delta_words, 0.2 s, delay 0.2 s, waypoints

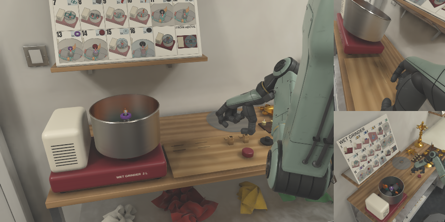R 224 436 748, -9 100 -4, -75 -4 66, 29, tips 22 22 129, 22 89 131, 8 52 89, -13 49 79. Base. Camera 562, -1 43 90, 100 3 0

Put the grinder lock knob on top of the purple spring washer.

R right 60 down 60 tipaway 1 ccw 3 tipright 2 open 1t501500500i500500500m500500499r500500500 B500500500
